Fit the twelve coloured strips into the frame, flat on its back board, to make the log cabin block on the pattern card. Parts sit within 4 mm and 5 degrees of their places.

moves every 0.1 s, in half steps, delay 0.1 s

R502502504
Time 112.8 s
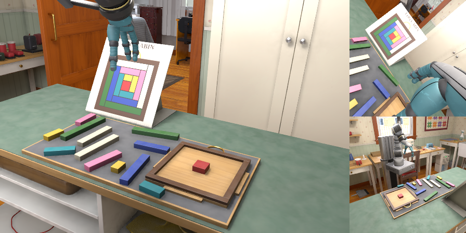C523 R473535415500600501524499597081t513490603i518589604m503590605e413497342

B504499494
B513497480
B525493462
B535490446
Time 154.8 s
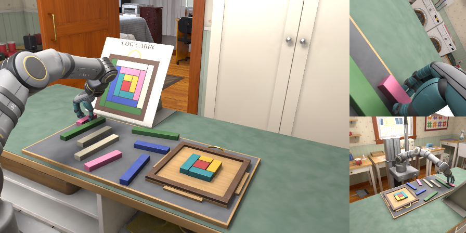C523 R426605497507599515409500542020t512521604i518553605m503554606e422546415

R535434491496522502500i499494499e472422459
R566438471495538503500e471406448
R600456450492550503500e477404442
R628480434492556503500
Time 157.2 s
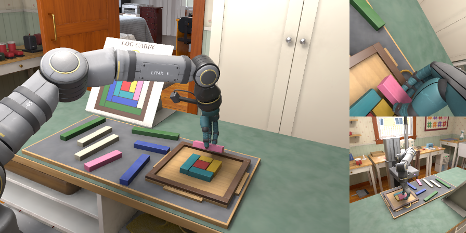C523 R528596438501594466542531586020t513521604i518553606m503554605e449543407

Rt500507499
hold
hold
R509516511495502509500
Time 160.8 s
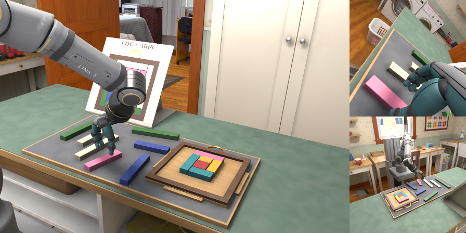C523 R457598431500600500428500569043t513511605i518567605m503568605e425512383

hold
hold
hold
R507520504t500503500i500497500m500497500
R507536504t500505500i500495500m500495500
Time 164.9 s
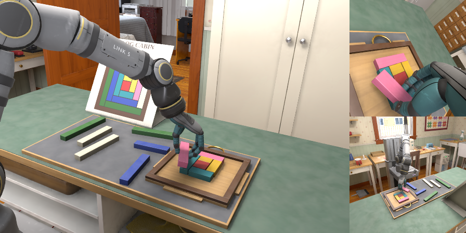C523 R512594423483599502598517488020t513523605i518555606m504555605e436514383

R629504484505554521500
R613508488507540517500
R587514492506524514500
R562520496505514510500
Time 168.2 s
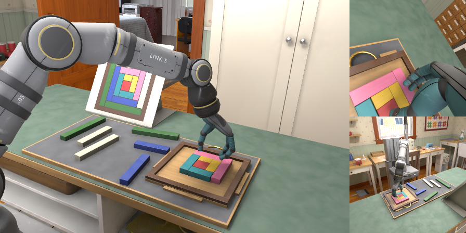C523 R526594426478597505597523493044t513511605i518567606m504568605e450524389

R410502562500418476500
R410502562503418479500
R409502561505418483500
R409500561506418487500
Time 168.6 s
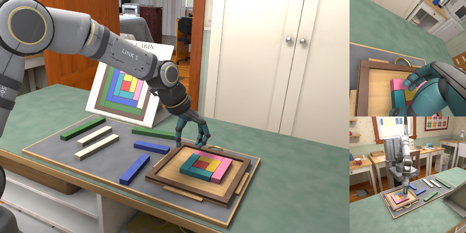C523 R511594436491600498592509537044t513511605i518567606m504568605e440516384

R409502561506418490500
R412504561507418493500
R418510559505420494500
R427518555505426497500
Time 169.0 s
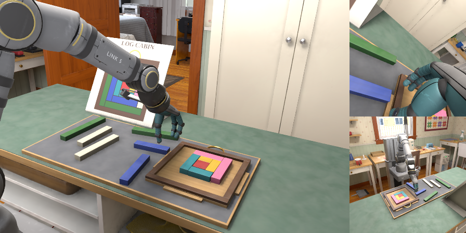C523 R497594445498600498567502574044t513511605i518567606m504568605e438512378

R446528543504438498500
R465534530504452501500
R484526518
R495514512501486501500
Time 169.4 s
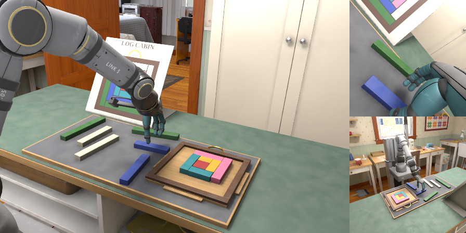C523 R488598451501600500538500592044t513511605i518567606m504568605e443513376

hold
hold
R503502505
hold
R503512505500500503500t500505500i500495500m500495500
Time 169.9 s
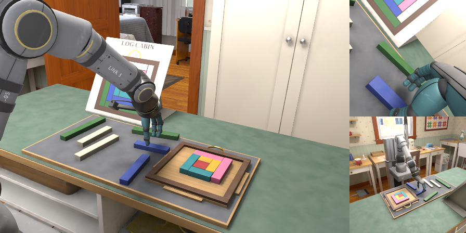C523 R487599451501600500535500594044t513511605i518567606m504568605e445513375

R503528505
R503538505i500495500m500495500
R503536505t500505500i500494500m500495500
R502524507t500505500i500493500m500495500
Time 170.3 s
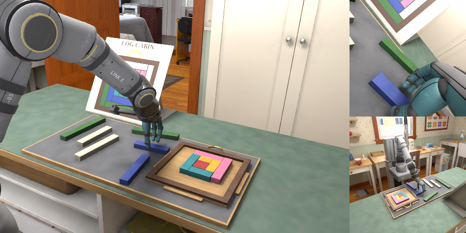C523 R487603451500600500535500594034t513516605i518563606m504563605e446514376

Rt500505500i500494500m500495500
Rt500505500i500493500m500495500
Rt500506500i500493500m500495500
Rt500505500i500493500m500495500
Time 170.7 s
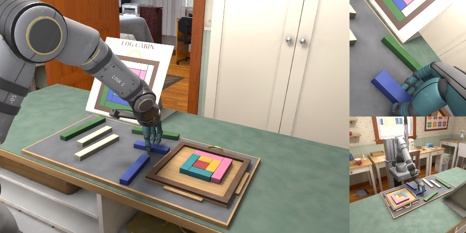C523 R487605451500600500535500594022t513521605i518555606m504557605e448515377

Rt500500499i500499499m500495500
Rt500505498i499495498m500499499
Rt500510498i499493498
R503492505t501512498
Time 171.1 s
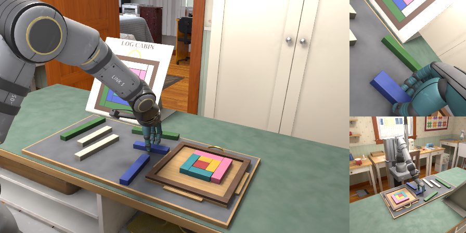C523 R487605451500600500535500594021t513521605i518553606m504554605e448515377

R503472505t501510498m500499499
R510452495i500492498
R523434477503504500500m500497499
R544438448504506498500
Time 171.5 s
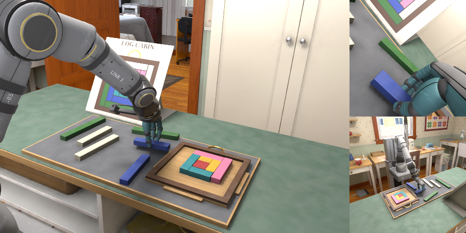C523 R488601450500600500535500594020t513522605i518554606m504555605e446514376

R567456415508508497500
R584480390512508495500
R593494377518510492500
R593500374522510490500
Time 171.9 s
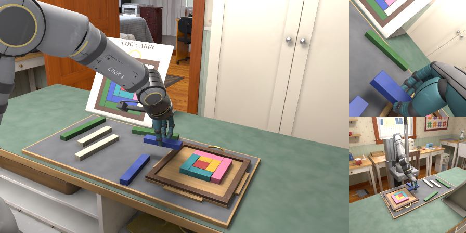C523 R498594437502600505538494592020t513522605i518553606m504555605e444511367

R588502380523510489500
R580504392525508487500
R570506407525506487500
R557512427523506489500
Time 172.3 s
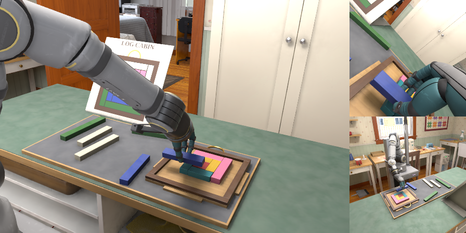C523 R511594418508598518543480588020t513522605i518553606m504555605e445510358

R541518448519504490500
R526520467512504492500
R515516484
hold
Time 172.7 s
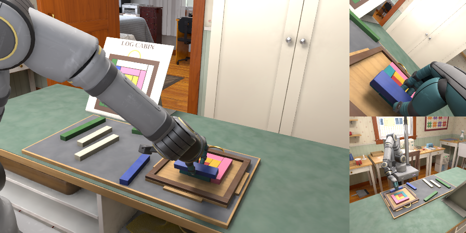C523 R517596409514595528543469585020t513522605i518553606m504555605e448511354

R504506501
hold
hold
R503520503500502503500m500499500
R501534501502502504500
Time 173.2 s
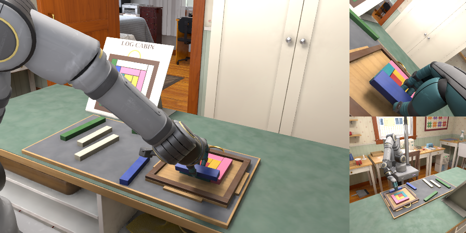C523 R517596409515595528543468584020t513522605i518553606m504555605e449511353

R504538504502504504500
R508528509
R508518509e494496486
R506514508e488494487
